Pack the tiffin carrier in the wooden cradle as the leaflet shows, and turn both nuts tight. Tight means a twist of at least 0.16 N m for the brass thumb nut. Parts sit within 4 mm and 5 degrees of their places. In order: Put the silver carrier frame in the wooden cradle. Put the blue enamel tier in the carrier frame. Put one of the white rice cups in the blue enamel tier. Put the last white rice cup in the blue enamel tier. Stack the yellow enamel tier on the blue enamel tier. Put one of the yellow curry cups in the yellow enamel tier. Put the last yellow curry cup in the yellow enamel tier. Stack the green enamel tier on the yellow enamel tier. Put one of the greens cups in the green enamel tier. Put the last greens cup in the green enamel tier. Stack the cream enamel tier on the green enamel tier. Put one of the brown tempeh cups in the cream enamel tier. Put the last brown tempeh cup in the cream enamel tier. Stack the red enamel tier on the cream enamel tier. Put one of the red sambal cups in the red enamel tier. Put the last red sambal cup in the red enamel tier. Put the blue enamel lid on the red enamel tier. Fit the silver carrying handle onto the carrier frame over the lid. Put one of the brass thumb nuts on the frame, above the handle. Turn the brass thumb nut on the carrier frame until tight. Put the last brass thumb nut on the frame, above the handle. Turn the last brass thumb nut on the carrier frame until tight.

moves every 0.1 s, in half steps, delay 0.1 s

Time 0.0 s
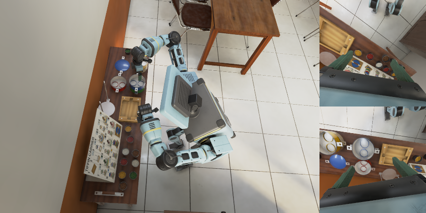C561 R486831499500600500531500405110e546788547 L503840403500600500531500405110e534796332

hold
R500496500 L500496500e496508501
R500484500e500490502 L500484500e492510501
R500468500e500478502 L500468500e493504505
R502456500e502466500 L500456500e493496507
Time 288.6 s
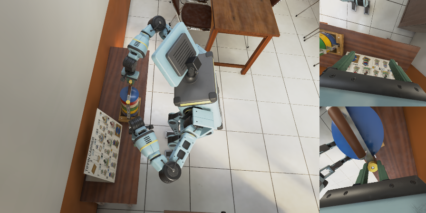C561 R475830477500600500405500531025e515749539 L491831377500600501495501400100e537785314

R500500500500500500510
R500500500500500500509
hold
hold
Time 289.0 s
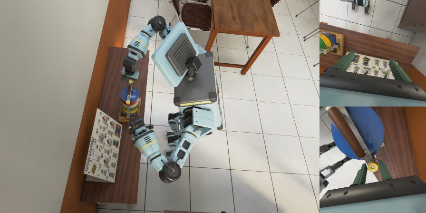C561 R475830477500600500405500531034e515749539 L491831377500600501495501400100e537785314

R500500500500486500500
R500500500500448500500e497508506
R500500500500412500500
R500500500500398500500
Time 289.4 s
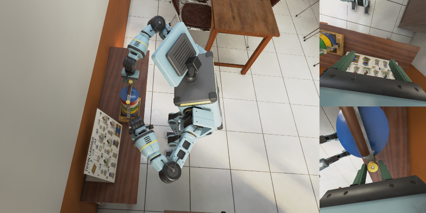C561 R475829477500600500400500495034e514751540 L491831377500600501495501400100e537785314

R501500502500396500500e492524514
R500500500502396499500
R500500500502396499500
R500500500499396498500e493522511
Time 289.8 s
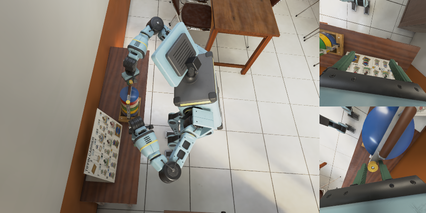C561 R475829477499600501433500426034e512757543 L491831377500600501495501400100e537785314

R498500501499396498500
R497498499500396500500
R500500500502396499500e492522507
R500500500502396499500
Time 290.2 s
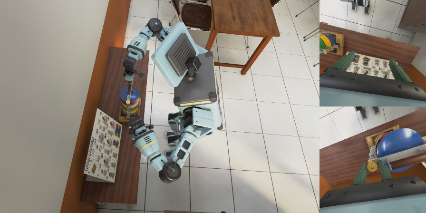C561 R475829477499600501514501401034e510762545 L491831377500600501495501400100e537785314

R500500500499396498500e497514506
R500502500499396498500
R500500500500394500500
R500500500500394500500e496516505
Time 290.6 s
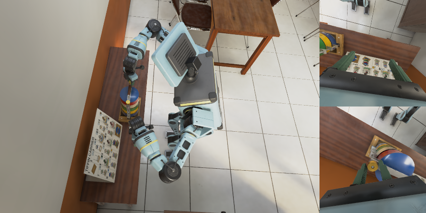C561 R475829477499600500574500433034e509767546 L491831377500600501495501400100e537785314

R500500500502396499500
R500500500502396499500
R500500500500396500500e496518505
R500500500499396498500
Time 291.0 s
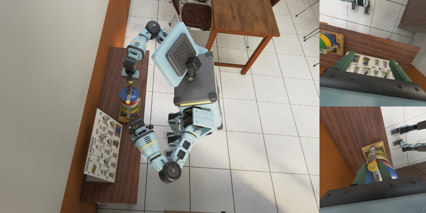C561 R475829477499600500600501505034e508770547 L491831377500600501495501400100e537785314

R500500500502408499500e498508501
R499502498500448500500
R501498497500484500500
R500500500
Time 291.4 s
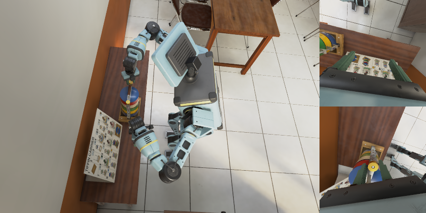C561 R475829477500600500589500546034e508771547 L491831377500600501495501400100e537785314

R500500500500500500483
hold
R500500500
hold
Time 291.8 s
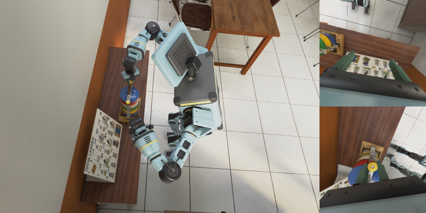C561 R475829477500600500589500546025e508771547 L491831377500600501495501400100e537785314

R500500500500514500500
R500500500500556500500
R500500500501594502500e504486500
R500500500501608502500
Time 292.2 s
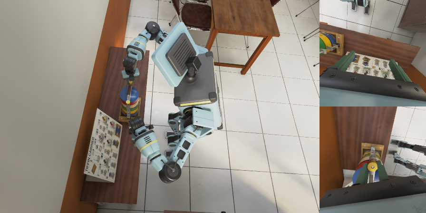C561 R475829477500600500600500499025e508770547 L491831377500600501495501400100e537785314

R500500500499610503500e504482495
R500500500499610503500
R500500500501610502500e506478494
R500500500501610502500
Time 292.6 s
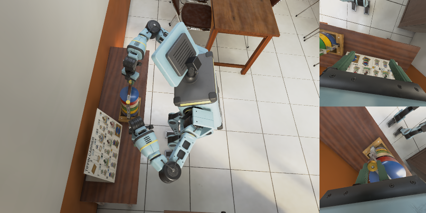C561 R475830477500600500574500433025e509766546 L491831377500600501495501400100e537785314

R500500500501610502500e508474493
R500500500501610502500
R502500499501612502500
R502500499501612502500e507478492
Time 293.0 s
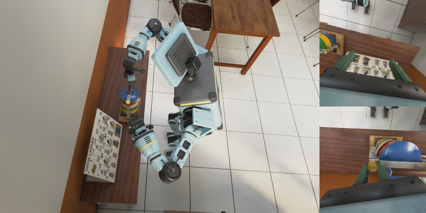C561 R475829478500600500501500400025e510762545 L491831377500600501495501400100e537785314

R502500499501610502500
R502500499501610502500e508472486
R502500499501610502500
R502500499501610502500
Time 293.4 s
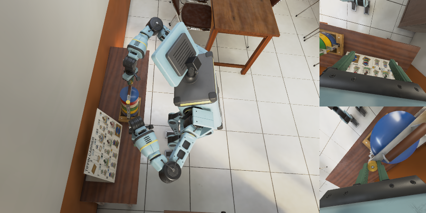C561 R475829478500600500427500432025e512757543 L491831377500600501495501400100e537785314

R502500499500598500500e508476486
R501500497500558500500
hold
hold
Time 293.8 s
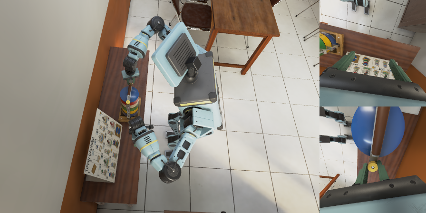C561 R475829477500600500405500470026e513753541 L491831377500600501495501400100e537785314

R500500500500502500510
R500500500500502500508
hold
hold
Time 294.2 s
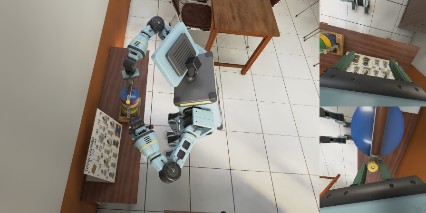C561 R475829477500600500404500471034e513753541 L491831377500600501495501400100e537785314

hold
R500484500
R500460500
R503448505
R507448512
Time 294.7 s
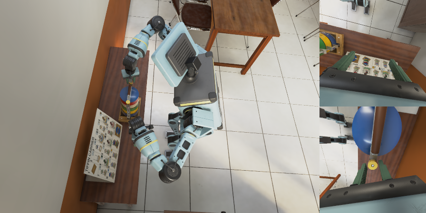C561 R475824477500600500404500471034e515751542 L491831377500600501495501400100e537785314

R517448530
R528448553e534492556
R539454572e542502575
R544466581500500500536e540522583
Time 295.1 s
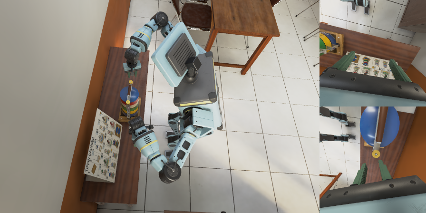C561 R480812486500600500404500471034e522749553 L491831377500600501495501400100e537785314

R545476583e545530583
R543480584e549530578
R543484579e547536570
R540492574e547536563
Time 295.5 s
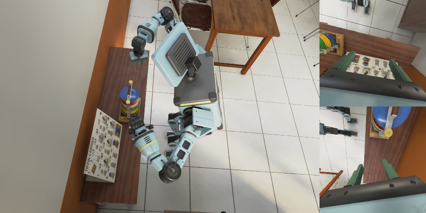C561 R490806506499600500404499471070e533756571 L491831377500600501495501400100e537785314

R529508555
R515518531
R506518510
R501508502
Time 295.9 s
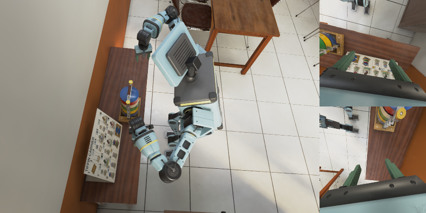C561 R495809514500600500404500471070e538761577 L491831377500600501495501400100e537785314

hold
hold
hold
hold
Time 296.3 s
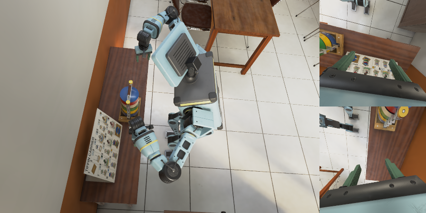C561 R495809514500600500404500471070e538761577 L491831377500600501495501400100e537785314

hold
hold
hold
hold
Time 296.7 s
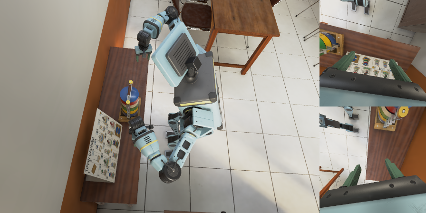C561 R495809514500600500404500471070e538761577 L491831377500600501495501400100e537785314

done
